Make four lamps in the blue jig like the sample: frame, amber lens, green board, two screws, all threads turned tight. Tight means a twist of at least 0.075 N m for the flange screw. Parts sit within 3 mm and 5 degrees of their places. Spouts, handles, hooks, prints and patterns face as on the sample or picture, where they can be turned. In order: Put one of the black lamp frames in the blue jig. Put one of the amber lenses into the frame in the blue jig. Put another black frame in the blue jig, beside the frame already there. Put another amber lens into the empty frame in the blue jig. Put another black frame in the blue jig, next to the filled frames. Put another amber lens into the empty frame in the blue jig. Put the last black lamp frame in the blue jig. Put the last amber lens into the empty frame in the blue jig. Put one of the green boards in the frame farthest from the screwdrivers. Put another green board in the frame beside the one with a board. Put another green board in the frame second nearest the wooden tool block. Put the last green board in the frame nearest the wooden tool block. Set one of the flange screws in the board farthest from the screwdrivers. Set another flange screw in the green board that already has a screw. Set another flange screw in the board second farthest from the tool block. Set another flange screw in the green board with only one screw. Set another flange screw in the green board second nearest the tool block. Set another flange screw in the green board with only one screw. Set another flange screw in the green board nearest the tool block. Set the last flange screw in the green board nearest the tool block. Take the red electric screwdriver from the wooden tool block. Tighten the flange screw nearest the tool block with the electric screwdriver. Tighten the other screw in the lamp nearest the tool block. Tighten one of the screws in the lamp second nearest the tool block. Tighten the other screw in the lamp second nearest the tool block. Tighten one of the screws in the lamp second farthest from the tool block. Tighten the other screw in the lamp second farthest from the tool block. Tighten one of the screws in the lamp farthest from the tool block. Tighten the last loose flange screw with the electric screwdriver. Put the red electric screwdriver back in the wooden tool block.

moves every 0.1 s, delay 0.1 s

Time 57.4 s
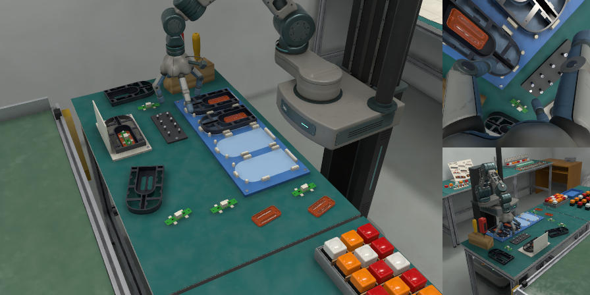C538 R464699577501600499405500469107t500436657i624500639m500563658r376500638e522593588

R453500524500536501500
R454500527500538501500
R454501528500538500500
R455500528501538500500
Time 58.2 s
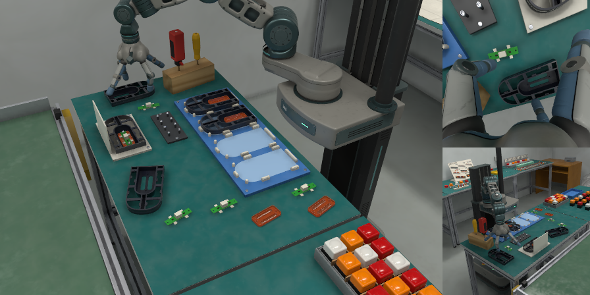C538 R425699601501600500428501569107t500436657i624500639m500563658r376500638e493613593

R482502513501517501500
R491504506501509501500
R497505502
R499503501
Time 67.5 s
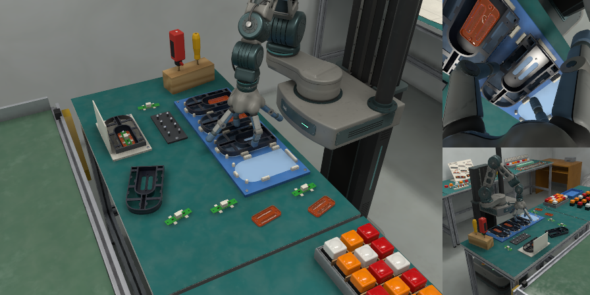C538 R521703527500600500541500409093t500444657i624500639m500556658r376500639e543584569

R505500466501518500500t500507500i499500501m500489499r501500501
R505501455500523500500t500502500i500500499m500497500r500500499
R507500449499526500500t500507499i499500501m500489498r501500501
R508500447499528500500t500499500i501500499m500502500r499500499
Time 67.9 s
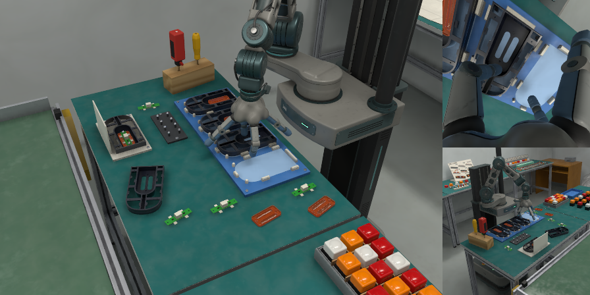C538 R523703511500600501514501401082t500449657i623500639m500550657r377500639e542586561

R508500446500529499500
R507500445500529499500
R507500445499528500500e497519465
R508500446499528501500
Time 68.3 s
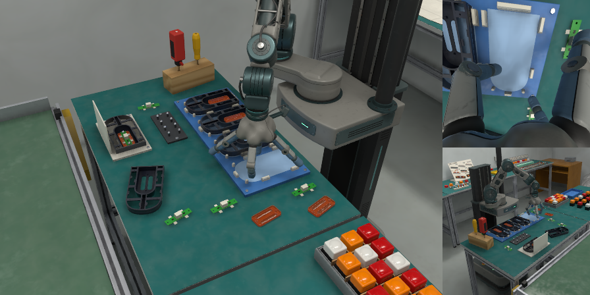C538 R526703487501600501471501404084t500448657i624500638m500551657r376500638e538592544

R509500447499529500500
R507500446499528500500
R506500449499526500500
R507501455499524500500
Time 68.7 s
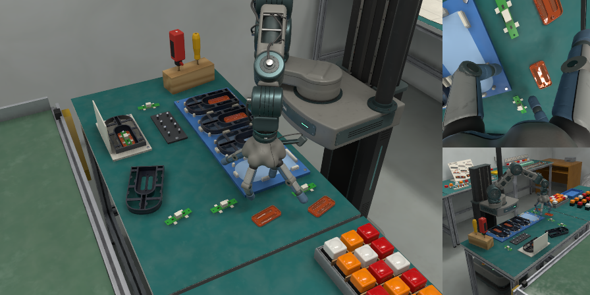C538 R529703464500600501435501424084t500448657i624500638m500552657r376500638e537600528

R505504466499518500500
R503508477499512500500
R501508489499506500500
R500507496499502500500
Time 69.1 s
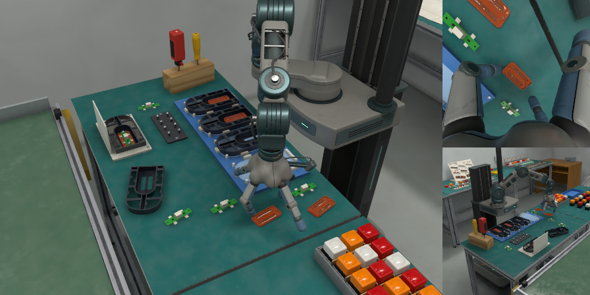C538 R530705451500600500418501442084t500448657i624500638m500552657r376500638e536607516

hold
hold
R500500501
hold
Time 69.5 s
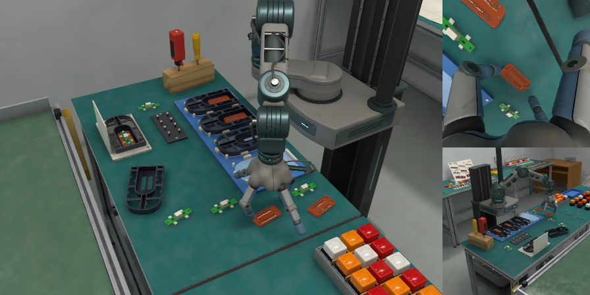C538 R530706451500600500418500443084t500448657i624500638m500552657r376500638e536608515

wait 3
R500501500
R500504500
R501508500
R501512500
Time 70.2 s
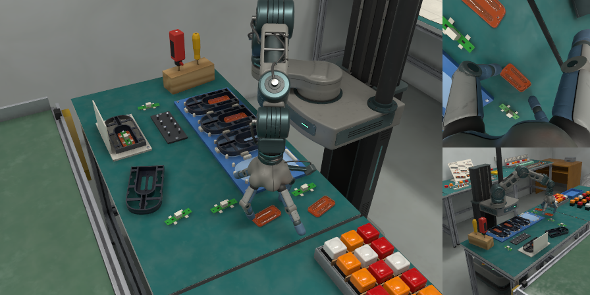C538 R530707451500600500418500443084t500448657i624500638m500552657r376500638e536608515

R500514500500501501500
R500514501t500505500m500495500e502510498
R500509500500500500500e500507498
R500504500e499503498
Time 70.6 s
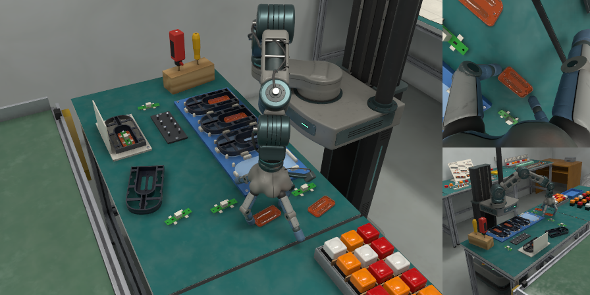C538 R531713451500600500417500444083t500449657i624500638m500551657r376500638e536611513

R499502500t500504500m500495500e500503501
Ri499500501r501500501e500501500
Ri496500503m500496499r504500503
Rt500503499i495500504m500494499r505500505
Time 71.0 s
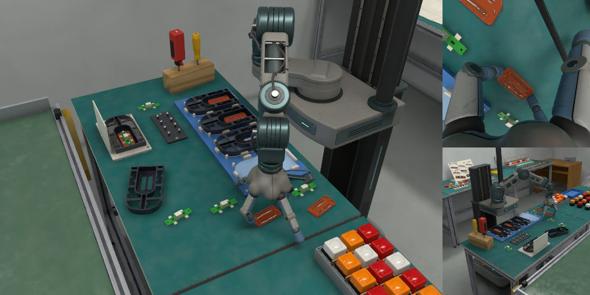C538 R530714451500600500418500443075t500453657i624500638m500547658r376500638e536612513

Ri494500505r506500505
Ri493500505r507500505
R501501500t500503500m500495499r505500504
Ri494500504r505500504
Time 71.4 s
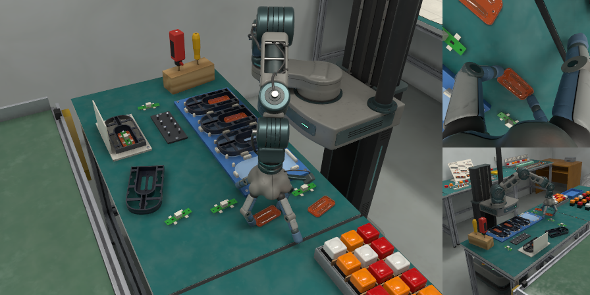C538 R530714451500600500418500443074t500454657i618500643m500547657r382500644e536612513

R501500500
R500497500
R500493500
R500483500
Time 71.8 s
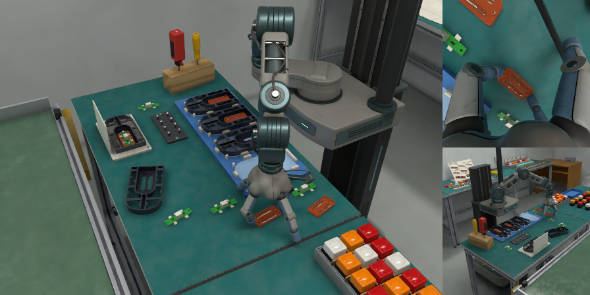C538 R531713451500600500418500443074t500454657i612500647m500547657r387500647e536611513

R500475502
R499473509i499500501r499500499
R498476517500501500500
R498485528501502500500
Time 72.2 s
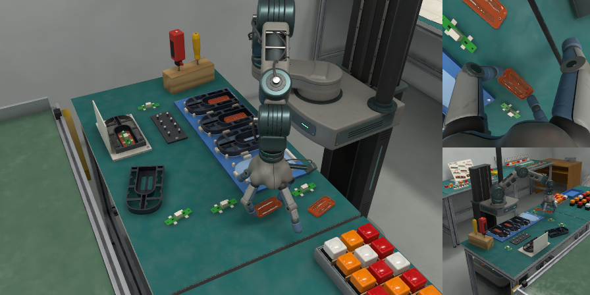C538 R531705452500600499418500443074t500454657i612500647m500547657r387500647e536606517

R498493537501502500500r502500501
R498498545500503500500
R497500550500503500500
R497500552501503500500e507486538
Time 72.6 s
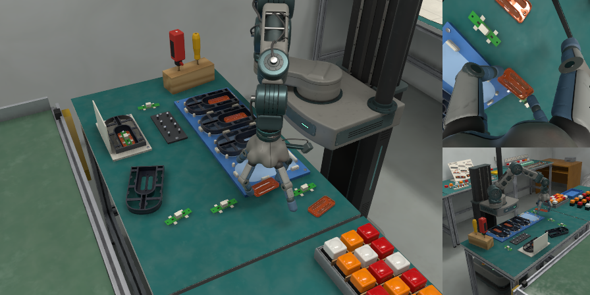C538 R530700467500600499416499446074t500454657i611500648m500547657r388500648e538599530

R498500551501503499500
R498500551500503499500
R497500551500503500500
R497500551501503500500e503481532
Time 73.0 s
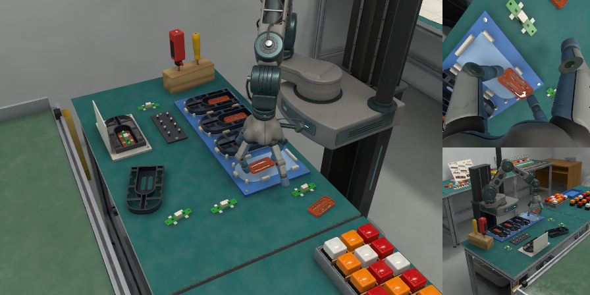C538 R529700489500600499413500450074t500454657i611500648m500547657r389500648e541592547

R497500551501503500500e502482531
R497500549502503499500
R497499550503503498500
R497499546505503497500
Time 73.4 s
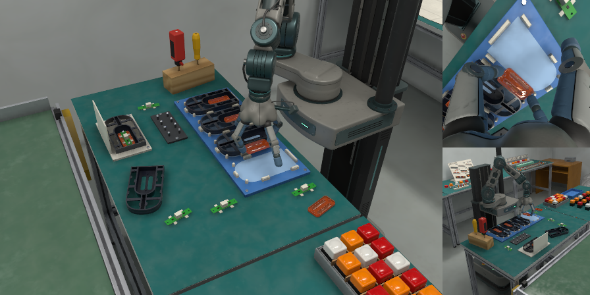C538 R528701511500600500411500454074t500454657i611500648m500547657r389500648e543585561

R497501539507502496500
R498501527508501496500
R499501518508501496500
R499503509506501497500
